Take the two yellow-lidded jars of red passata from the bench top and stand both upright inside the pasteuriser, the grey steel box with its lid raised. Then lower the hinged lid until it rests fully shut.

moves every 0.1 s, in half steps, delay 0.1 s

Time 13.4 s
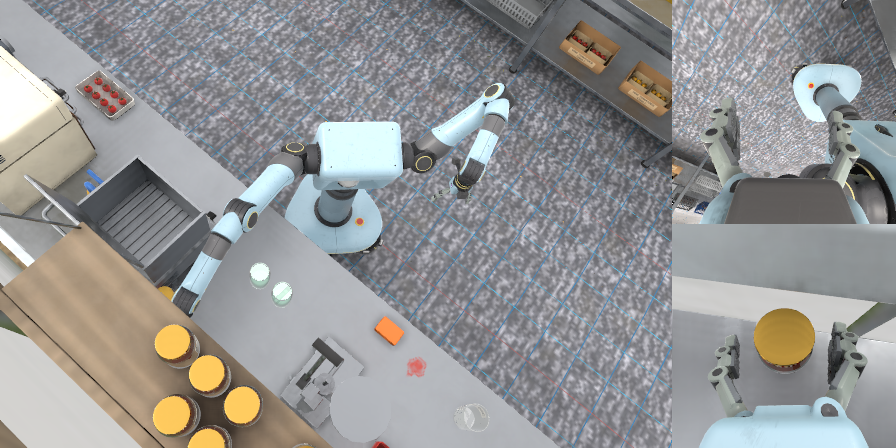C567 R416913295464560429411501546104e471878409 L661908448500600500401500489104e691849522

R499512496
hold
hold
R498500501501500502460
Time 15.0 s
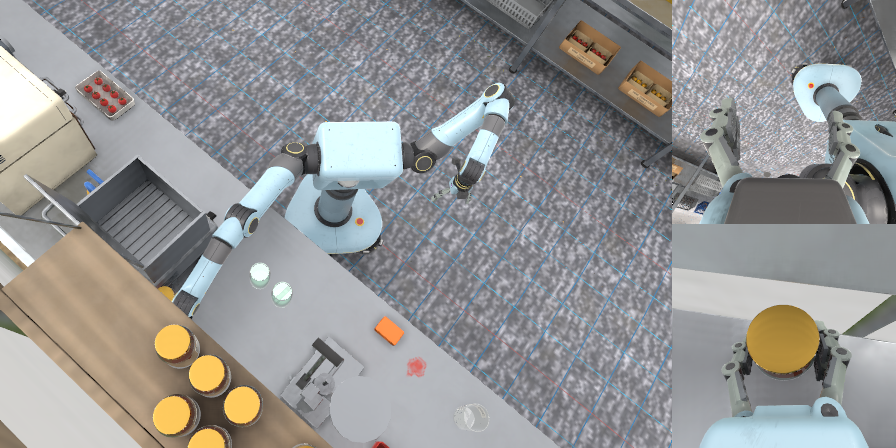C567 R415916294464560429411501546070e471884406 L661908448500600500401500489104e691849522

hold
hold
hold
R505472509
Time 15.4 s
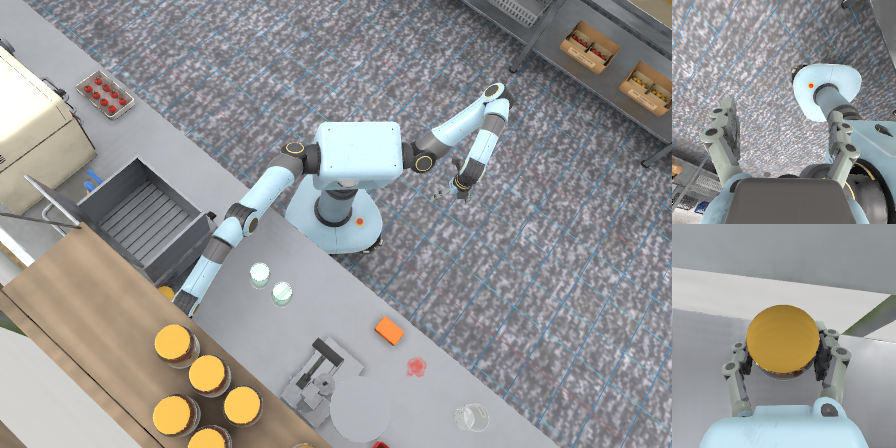C567 R415916294464560429411500546070e471883407 L661908448501600500401500489104e691849522

R510448518
R519422529498502501500
R528416537500504500500
R540416545499506498500
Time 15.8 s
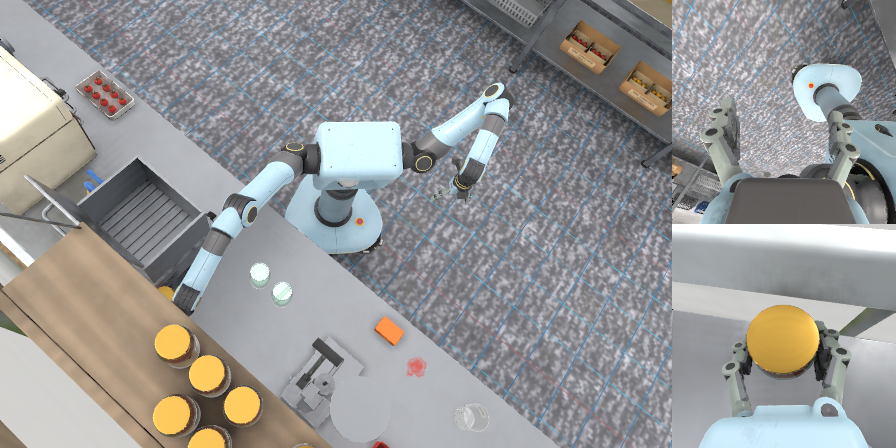C567 R418903299462560429412500547070e470868413 L661908448501600500401501489104e691849522

R546420555
R541426567502504499500
R529432578502506499500
R512444589502506499500
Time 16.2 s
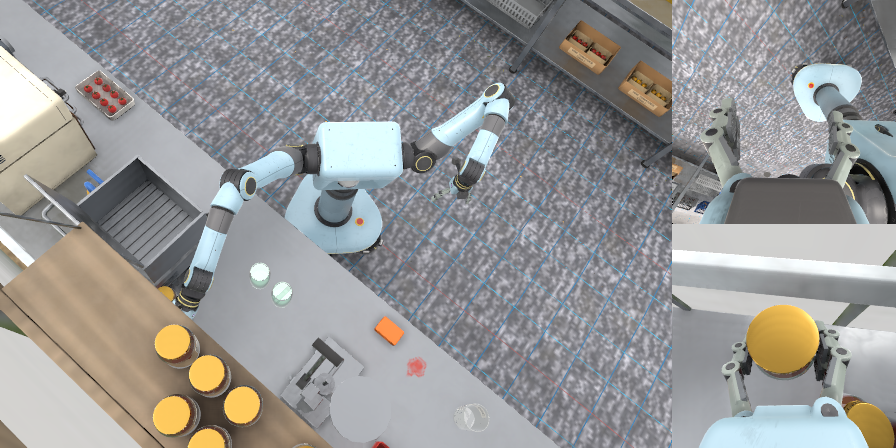C567 R426888312459560431414500551070e468851429 L661908448501600500401501489104e691849522

R500454597502506499500
R491464601502506499500
R488472601502508499500
R487484584
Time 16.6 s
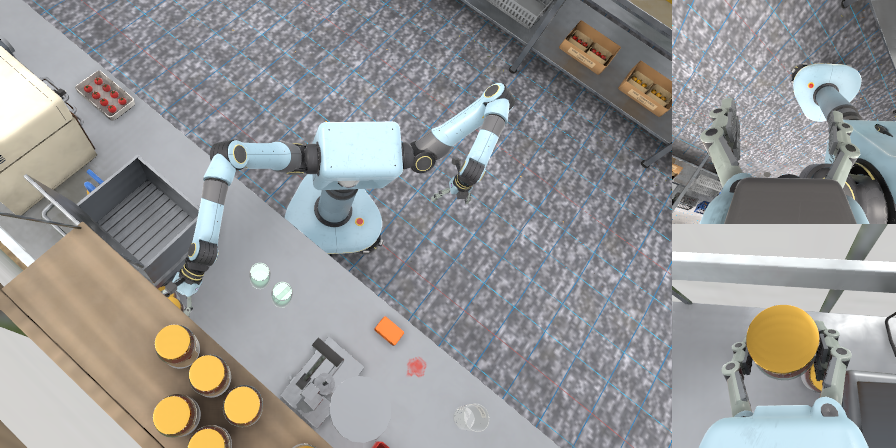C567 R425881330457560432416500554070e460846444 L661908448500600500401500489104e691849522

R487496563502506499500
R491502533
R496502514500502500500
hold
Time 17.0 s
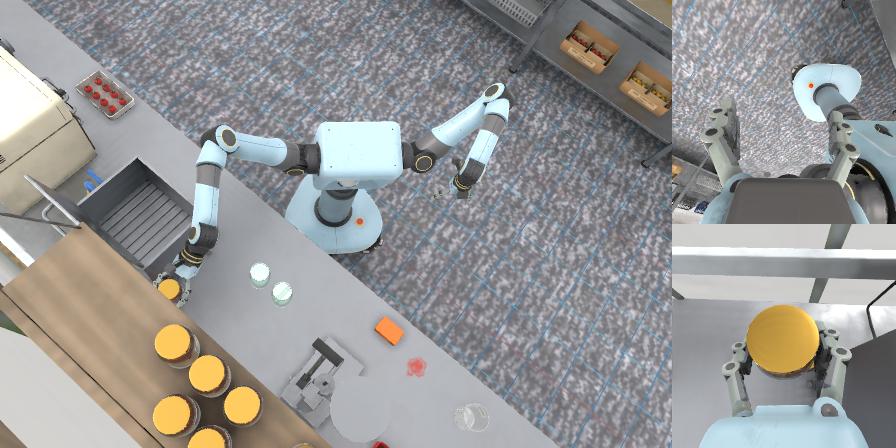C567 R423880340455560434417500556070e452848457 L661908448500600500401500489104e691849522

R500498500
hold
hold
R500494503 L501496502
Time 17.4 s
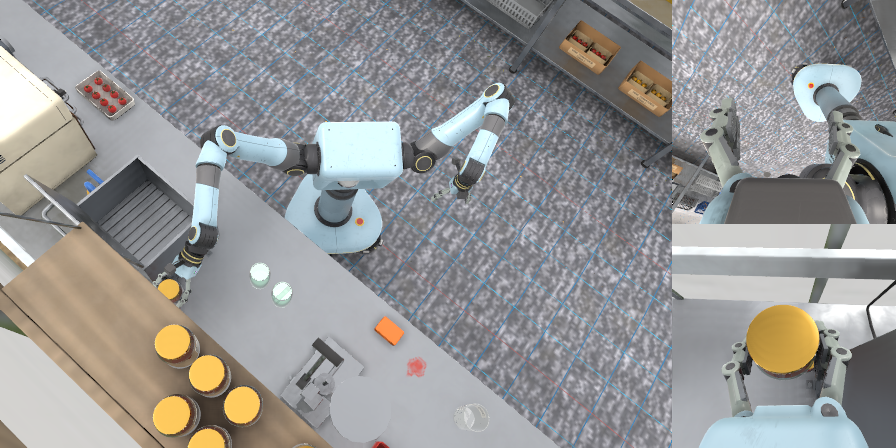C567 R422881340455560434418500557070e452848457 L661908448501600500401500489104e691849522

R501486504e500490503 L500490503e503494503
R501476504e503480503 L500480503498500501500e501482504
R501464504e505466503 L500472503e498466504
R501458504e505458503 L500464503e494452505
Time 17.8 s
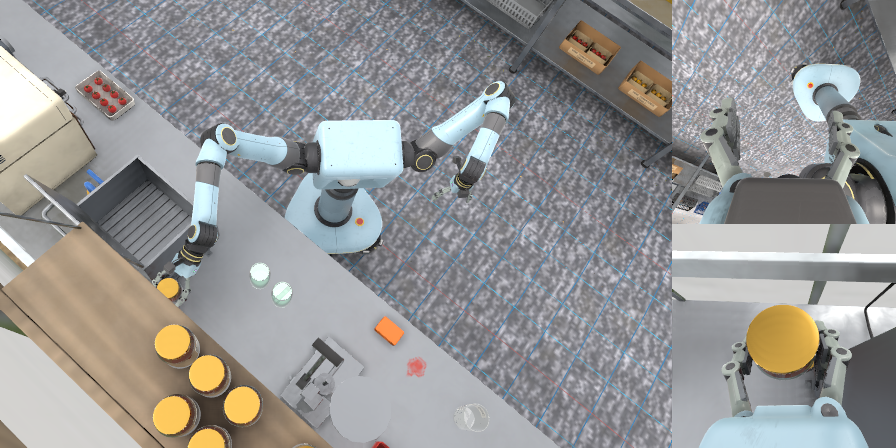C567 R422877341455560434418500557070e452846458 L661905449500600499401500489104e691847523

R500452503e507450502 L501454502e488442507
R500444503499500498500e510448502 L501446502e479436510
R500442503e511448501 L501446502e478436511
R500448503e510450502 L500452503e484440508
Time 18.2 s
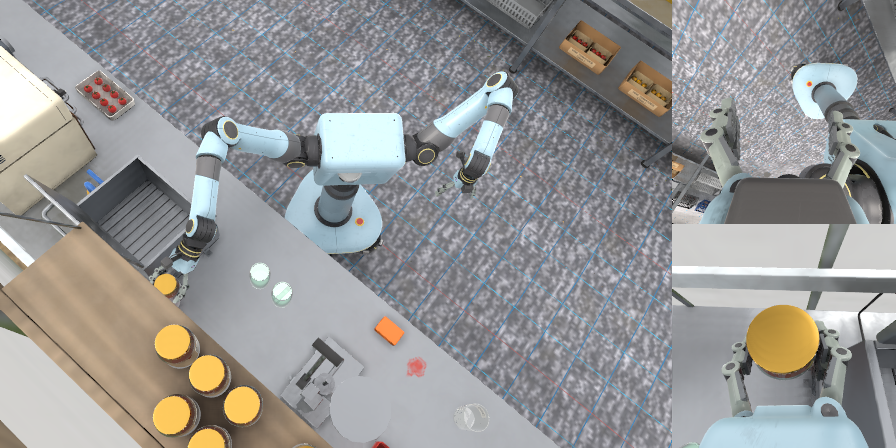C567 R422867341455560433417501556070e454837458 L661895449500600499401500489104e688836524

R501452502e507452502 L500456503e491444505
R503454503e506452500 L500456500e493446504
R501454502e506452500 L500458500e494446502
R500454503e506452500 L501456502e493446504
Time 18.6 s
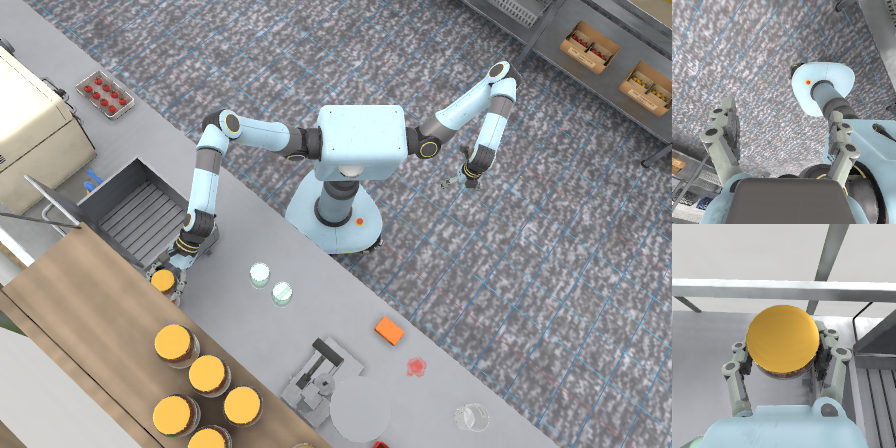C567 R422858341455560433417501556070e455827458 L661886449500600499401500489104e685824525

R501452502e507452499 L501454502e491446505
R501454502e506454500 L500456500e491446502
R501456502e506454500 L500458500e494448502
R501456502e506454500 L501460502e496450501
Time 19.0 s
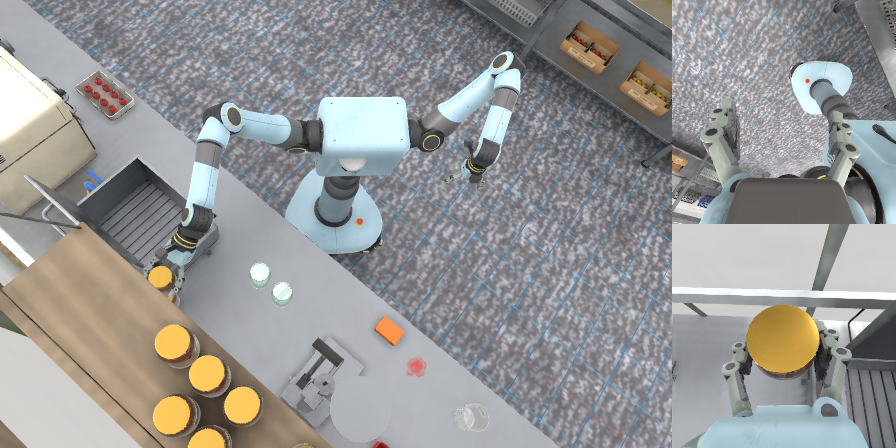C567 R422848341455560433417501556070e457816458 L661876449500600499401500489104e683810525

R501454502e507454499 L501456502e493448504
R501454502e506454500 L501456502e491448502
R500456503e506454500 L500458500e494448502
R500454503e506454500 L500458500e496448501
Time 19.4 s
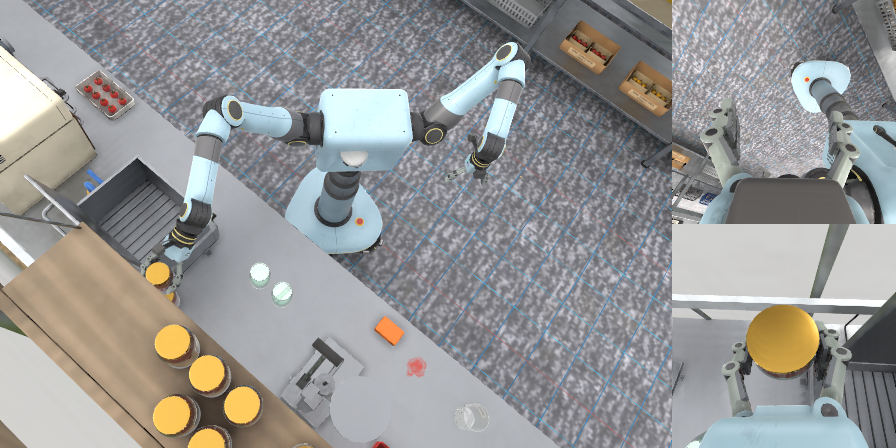C567 R422841341455560433417501556070e458809458 L661868449500600499401500489104e682803526

R501452502e507452499 L501454502e493448501
R501450502e507452499 L501454502e493448501
R501454502e506454498 L501456502e493448501
R501454502e504454499 L500458500e494450500
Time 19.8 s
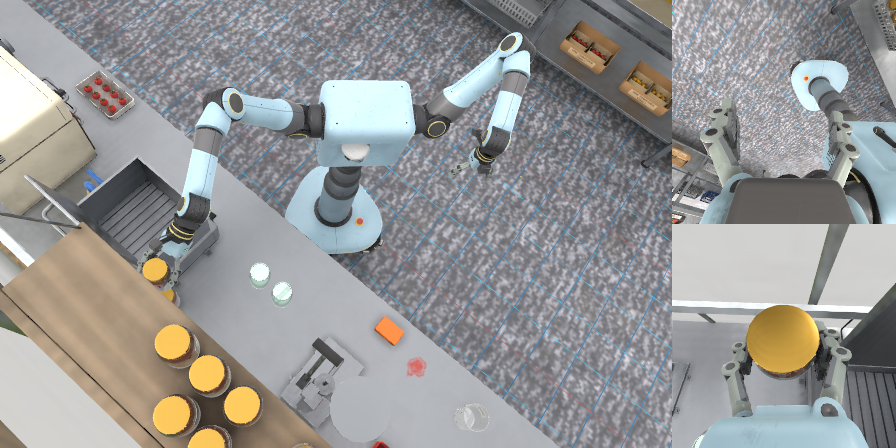C567 R422831341455560433417501556070e459797457 L661858449500600499401500489104e681789526

R501456502e506454498 L500456500e494450500
R501454502501500502500e506454498 L500456500e494450500
R501456502e506454498 L501458502e497450500
R501454502e504454499 L501456502e496450498
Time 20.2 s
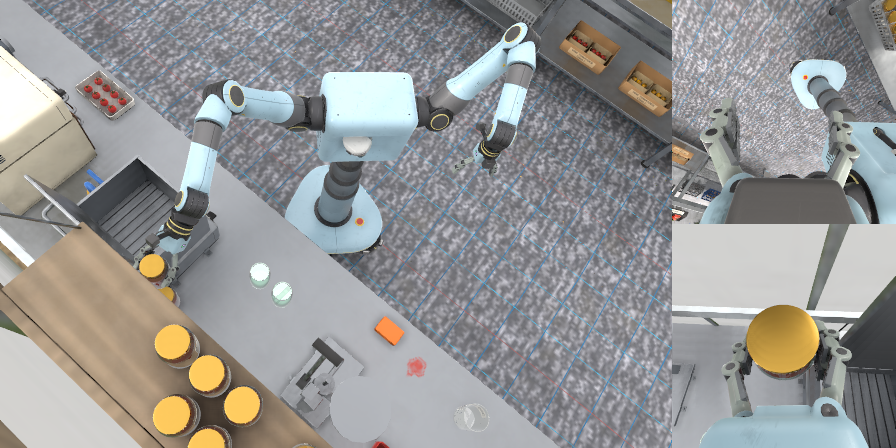C567 R422822341455560434417500556070e460788457 L661850449500600499401500490104e680779525

R501454502e504454499 L501456502e496450498
R501458502e502456499 L500460500e497452497
R501468502e500460500 L500470500e505458493
R500478500e499472498 L500480500e505470496
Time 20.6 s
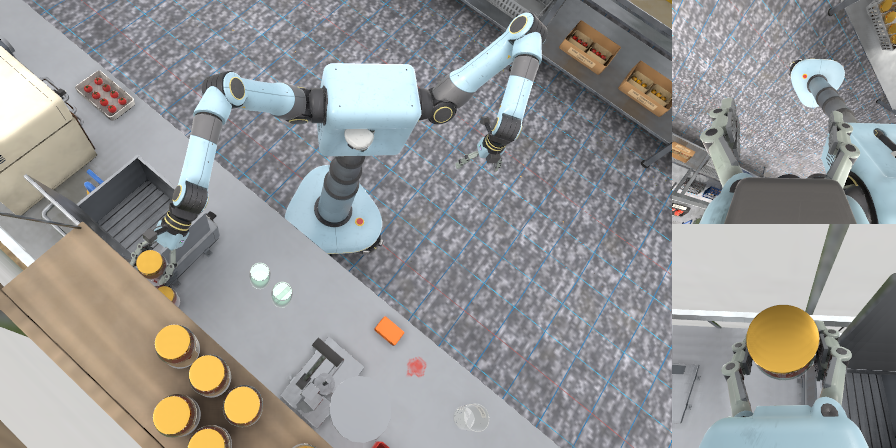C567 R422815341455560434417500556070e460781457 L661842449500600499401500489104e679772525

L501490502
R501496502
L501498502
hold
